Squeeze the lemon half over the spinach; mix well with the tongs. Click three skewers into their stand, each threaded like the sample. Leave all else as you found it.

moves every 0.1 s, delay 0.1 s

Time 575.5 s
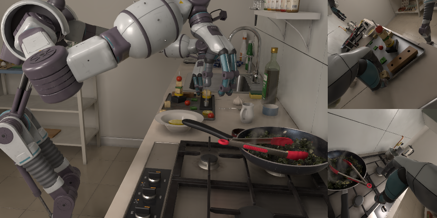C519 R539556461496600498539500408076t521510653i530606655m505606655e432544443 L552615664510600498526500596020t521470653i522413655m508446592e455558730

Lt500499500i500503500
Lt500496500i501506500
Li501506500
Lt500496500i501506500
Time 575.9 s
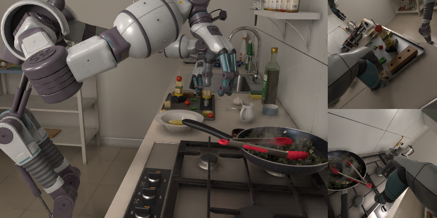C519 R538556461496600498539500408076t521510653i530606655m505606655e432544443 L552615664510599498526500596016t522468653i523417655m508445592e455558730

Lt500496500i501506500
Lt500501500i500502500
Lt500497499i500504498m500500499
Lt501493498i501507497m500500496
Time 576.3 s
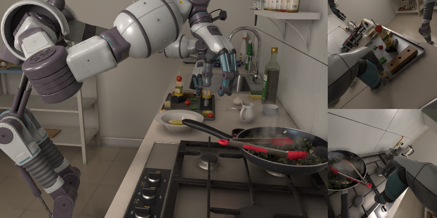C519 R538556461496600498539500408076t521510653i530606655m505606655e432544443 L552615664510599498526500596014t521467653i523420655m508445592e455558730

Lt501490498i501509498
Li501508498m500500496
Lm500500496
Li501509498m500500496
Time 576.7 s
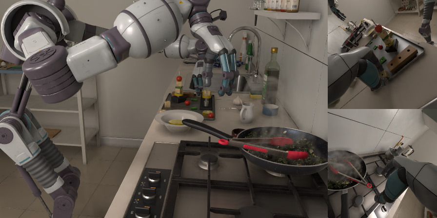C519 R538556461496600498539500408076t521510653i530606655m505606655e432544443 L552615664510599498526500596012t522465653i523421655m509445588e455558730

L500501500m500500496
hold
Lm500500496
hold
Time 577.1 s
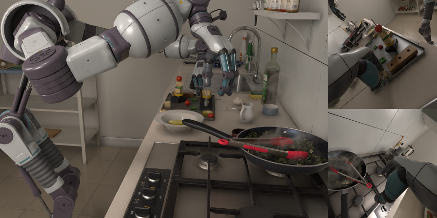C519 R538556461496600498539500408076t521510653i530606655m505606655e432544443 L552615664510599498526500596012t522466653i523422655m509445583e455558730

Lm500500496
L500499500
L500494500
L500487500e500491503
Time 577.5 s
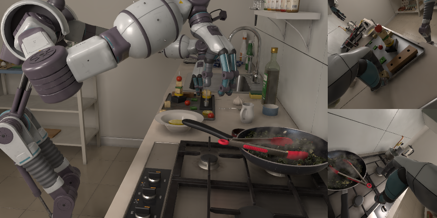C519 R538556461496600498539500408076t521510653i530606655m505606655e432544443 L552615664510599498526500596012t522466653i523422655m509445579e455558730

L500475500e501486504
L500464500e501483504
L500454500e502480504
L501448499500499500500e503477503
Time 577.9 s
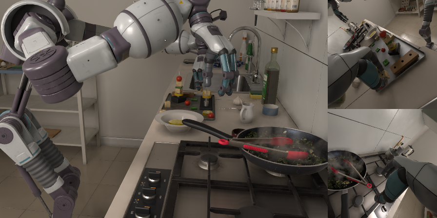C519 R538556461496600498539500408076t521510653i530606655m505606655e432544443 L552605664510599498526499596012t522466653i523422655m509445579e456553731

L501450497500497500500e503478502
L503454494500494500500e503480501
L505463490500490501500e503484500
L507471486500487501500e502487500
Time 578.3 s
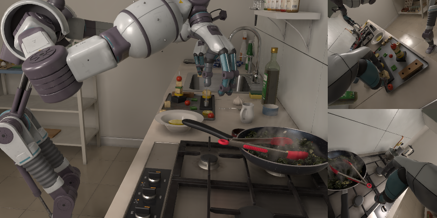C519 R538556461496600498539500408076t521510653i530606655m505606655e432544443 L553582662511599499520499598012t522466653i523422655m509445579e457542732

L508477483499484500500e501489501
L509481482499482499500
L509486482500481500500
L509489482500482500500
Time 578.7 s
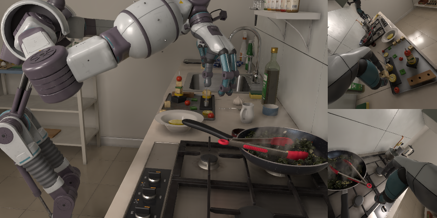C519 R539556461496600498539500408076t521510653i530606655m505606655e432544443 L556574656510599501499500600012t522466653i523422655m509445579e458538732

L508492484499485499500
L506497488499488499500
L504502494500492499500
L502504497500496499500
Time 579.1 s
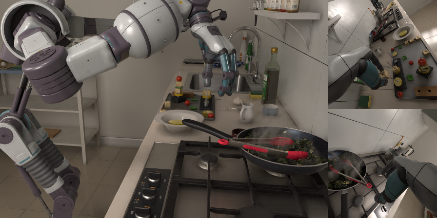C519 R538556461496600498539500408076t521510653i530606655m505606655e432544443 L559570649509600503477500597012t522466653i523422655m509445579e458536732

hold
L500502500
hold
hold
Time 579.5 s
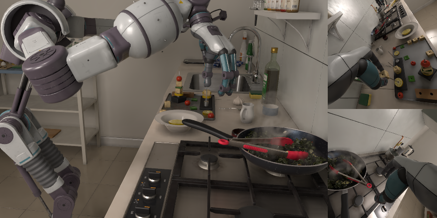C519 R538556461496600498539500408076t521510653i530606655m505606655e432544443 L560571649510599503473500596012t522466653i523422655m509445579e458537732

L500501500
L501504499
L501508499
L500512499e500502500
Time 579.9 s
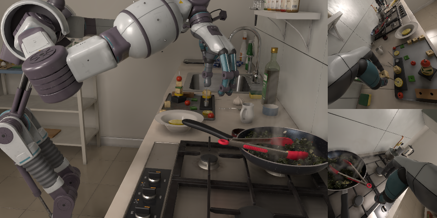C519 R538556461496600498539500408076t521510653i530606655m505606655e432544443 L560572648510599503473500596012t522466653i523422655m509445579e458537732

L500518500500500501500
L501524500499500502500
L502532500498500506500
L503536501498500509500
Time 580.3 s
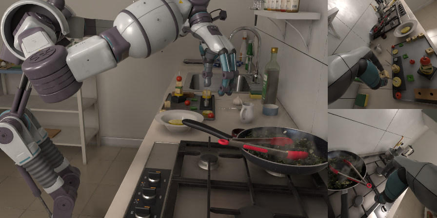C519 R538556461496600498539500408076t521510653i530606655m505606655e432543443 L560581648508600502474500596012t522466653i523422655m509445579e459542730

L503539501497500510500e507516487
L502540500498500509500e507516487
L501534500499500506500e504514491
L500527500t500493498i501506498m500499500e501512495
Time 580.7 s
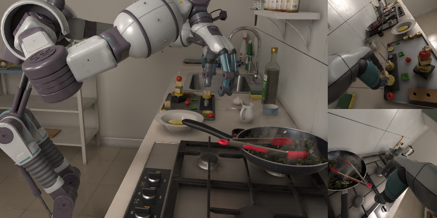C519 R539556461496600498539500408076t521510653i530606655m505606655e432543443 L560595648495600499474500596012t522466653i523422655m509445579e461547726

L500515500t500498500i500502500m500499500
L500506500t501500500i500499500m500501500
L500503500t500501500m500501500
Lt500501500i500499500
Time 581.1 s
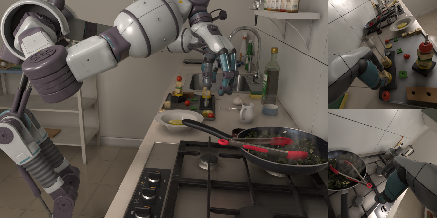C519 R538555461496600498539500408076t521510653i530606655m505606655e432543443 L560603648493600499474499596014t521466653i523420655m509445579e461551725

Lt500501500
Lt500503500i499497500
Lt500504500i499497500
Lt500503500i499496500m500500502
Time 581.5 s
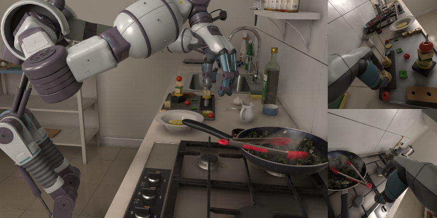C519 R538556461496600498539500408076t521510653i530606655m505606655e432543443 L560603648493600499474499596017t521469653i523418655m509445579e461551725

Lt500501500m500500507
L500494500t500498500m500499509
L500487500m500499506
L500473500t500499500m500500503
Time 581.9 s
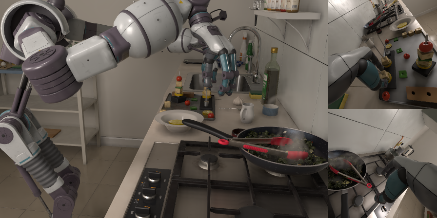C519 R539556461496600498539500408076t521510653i530606655m505606655e432543443 L560602648493600499474499596020t521470653i522415655m509445586e461550725

L500460500m500500503e502481503
L500451500e503475503
L499451500m500500503e503476501
L500460500m500500503e503481499
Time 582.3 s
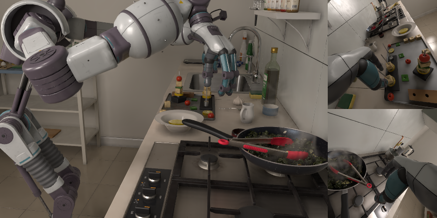C519 R538556461496600498539500408076t521510653i530606655m505606655e432544443 L560587648493600499473499596019t522469653i522415655m509445589e462543726

L501472499e502487499
L500488500m500500502e501494499
hold
L500498500
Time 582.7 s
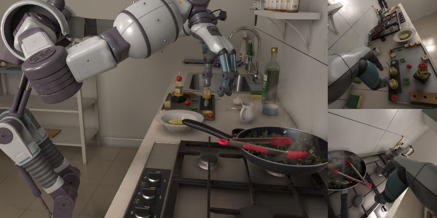C519 R538556461496600498539500408076t521510653i530606655m505606655e432543443 L560575648493600499474499596019t522469653i522415655m509445593e463537726

hold
hold
Lt500502500i500496500
Lt499513502i499484501
